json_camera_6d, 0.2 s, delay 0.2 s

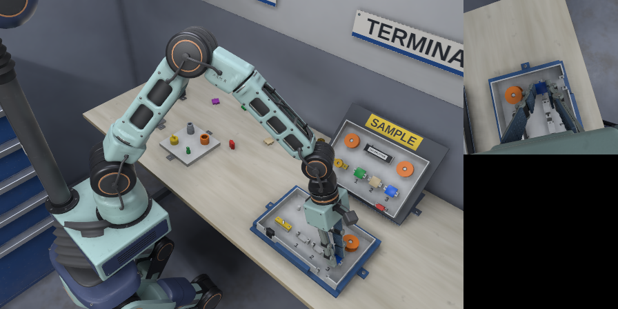R 261 250 971, 26 84 47, -71 50 -50, 26. Base. Camera 905, -1 -72 -69
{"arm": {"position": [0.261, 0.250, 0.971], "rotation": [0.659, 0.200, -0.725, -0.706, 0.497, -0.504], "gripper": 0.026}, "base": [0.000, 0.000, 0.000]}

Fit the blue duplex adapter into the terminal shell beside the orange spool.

{"arm": {"position": [0.260, 0.251, 0.972], "rotation": [0.659, 0.202, -0.724, -0.706, 0.497, -0.504], "gripper": 0.036}, "base": [0.000, 0.000, 0.000]}
